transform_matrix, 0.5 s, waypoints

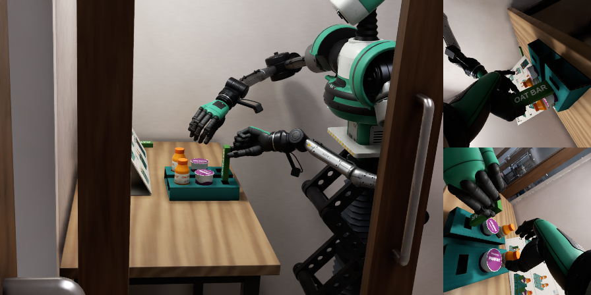R 484 -79 151, 45 14 -88, 38 87 33, 67, tips 15 5 125, 21 88 125, 4 87 125, -12 89 122, -27 87 109. L 414 13 139, 96 5 -28, -5 100 1, 18, tips 15 -23 124, 15 -67 125, 7 -45 63, -10 -42 56, -22 -42 51. Base. Camera 702 1785 699, -14 -95 -29, -99 13 6
right matrix: -0.808 0.379 0.450 0.484 0.482 0.865 0.137 -0.079 -0.338 0.327 -0.882 0.151; gripper: 0.067; thumb: 0.015 0.005 0.125; index: 0.021 0.088 0.125; middle: 0.004 0.087 0.125; ring: -0.012 0.089 0.122; little: -0.027 0.087 0.109
left matrix: -0.285 -0.053 0.957 0.414 -0.007 0.999 0.053 0.013 -0.959 0.008 -0.285 0.139; gripper: 0.018; thumb: 0.015 -0.023 0.124; index: 0.015 -0.067 0.125; middle: 0.007 -0.045 0.063; ring: -0.010 -0.042 0.056; little: -0.022 -0.042 0.051
base: 0.000 0.000 0.000

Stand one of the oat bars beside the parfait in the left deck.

right matrix: -0.808 0.379 0.450 0.484 0.482 0.866 0.137 -0.079 -0.338 0.327 -0.882 0.151; gripper: 0.068; middle: 0.004 0.088 0.125
left matrix: -0.284 -0.040 0.958 0.413 -0.004 0.999 0.041 0.012 -0.959 0.007 -0.284 0.127; gripper: 0.003; thumb: 0.017 -0.042 0.119; index: 0.018 -0.048 0.119; ring: -0.010 -0.042 0.057
